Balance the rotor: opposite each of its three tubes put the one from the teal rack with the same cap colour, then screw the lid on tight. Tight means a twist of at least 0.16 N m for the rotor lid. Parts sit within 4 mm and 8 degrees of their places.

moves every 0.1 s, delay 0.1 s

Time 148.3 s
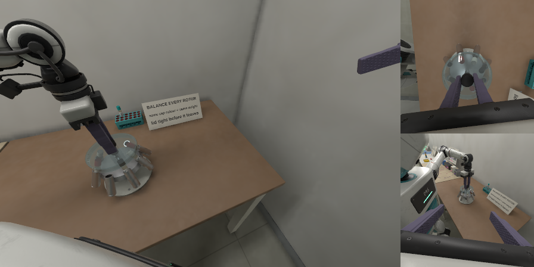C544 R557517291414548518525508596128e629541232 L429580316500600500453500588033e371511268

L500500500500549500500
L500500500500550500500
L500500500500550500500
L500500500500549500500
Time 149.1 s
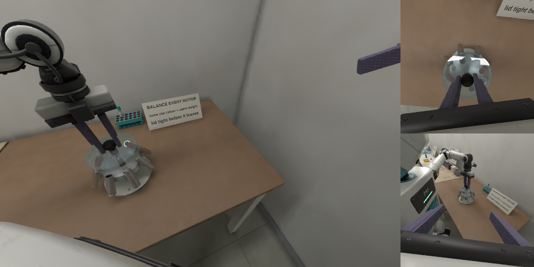C544 R557517291414548518525508596128e629541232 L429580316500600501586499551033e370517269

L500500501500533500500
L500500500500530500500
L500500500500528500500
L500500500500518500500
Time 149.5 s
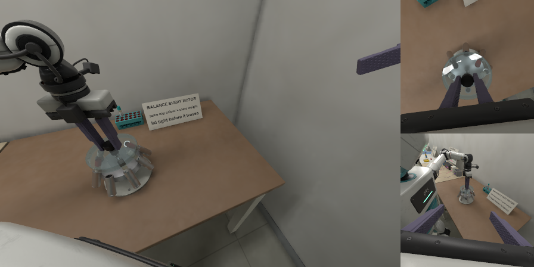C544 R557517291414548518525508596128e629541232 L429580316501600500600499503034e369517270

hold
L500500500500502501500
hold
L500500500500501500500
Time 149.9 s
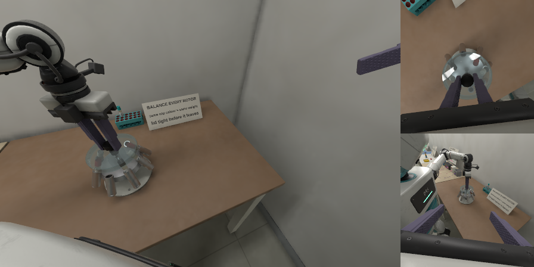C544 R557517291414548518525508596128e629541232 L429580317500600500600500492033e369517270

hold
L500500500500501500490
L500500500500504500500
L500500500500507500500
L500500500500509500500
L500500500500509500500
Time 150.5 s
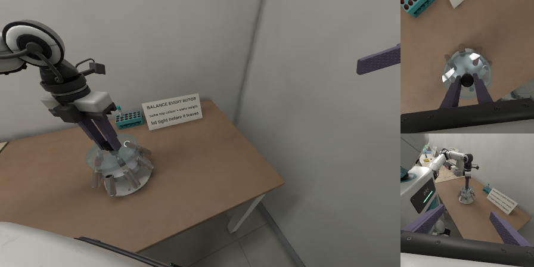C544 R557517291414548518525508596128e629541232 L429580317500600500599500488033e370517270

hold
L500501500500504500500
hold
hold
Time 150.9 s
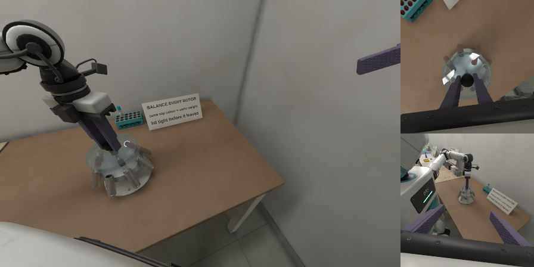C544 R557517291414548518525508596128e629541232 L429580317500600500598500481033e369517270

hold
hold
L500501500500501500521
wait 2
L500500500500501500500
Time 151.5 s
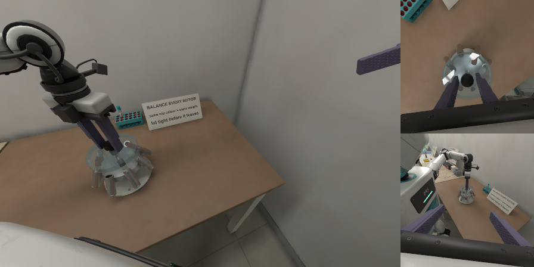C544 R557517291414548518525508596128e629541232 L429580317500600500598500481054e370517270

hold
hold
L500491500
L500475499501499500500
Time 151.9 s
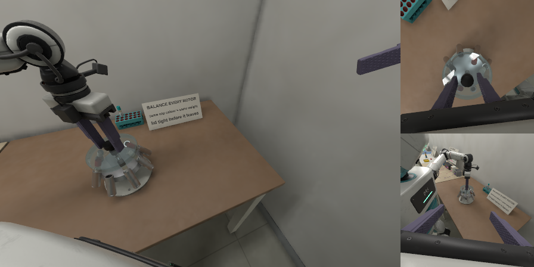C544 R557517291414548518525508596128e629541232 L429580316500600500598500480054e370517270

L501466494504494500500
L502465484507488499500
L503470475509485499500
L504477468510485499500
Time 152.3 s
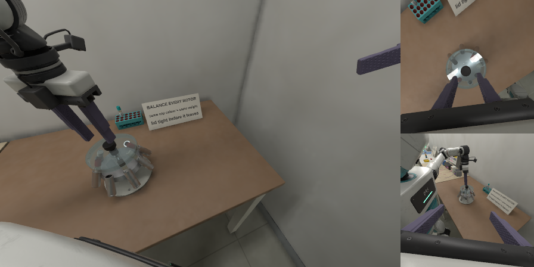C544 R557517291414548518525508596128e629541232 L429565312501600509600500492054e368516266

L504482466509485499500
L503486467509484499500e497506493
L502492476506488500500
L501498489502495500500
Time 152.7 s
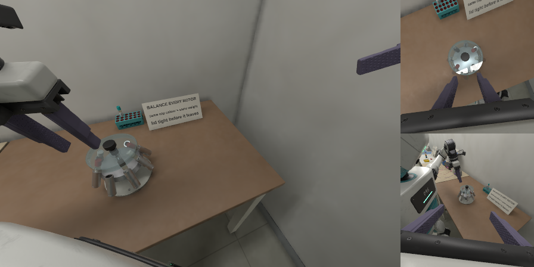C544 R557517291414548518525508596128e629541232 L431558298498597524599498515054e366520261

hold
hold
L500500500
hold
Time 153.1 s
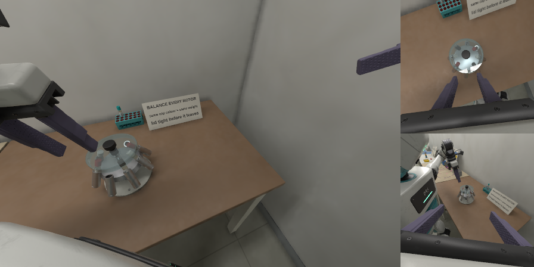C544 R557517291414548518525508596128e629541232 L431558296497597525598498517054e365520261

hold
hold
hold
hold
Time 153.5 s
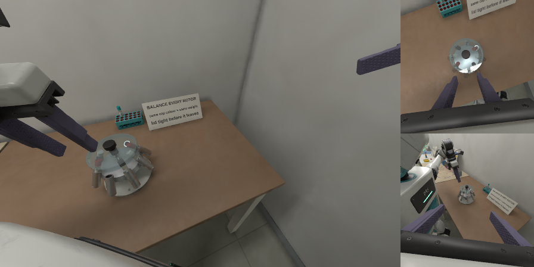C544 R557517291414548518525508596128e629541232 L431557296497597524598498517054e365520261

hold
hold
hold
hold
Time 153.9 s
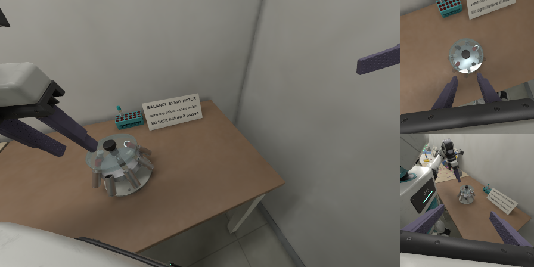C544 R557517291414548518525508596128e629541232 L431557296497597524598498517054e365520261

done
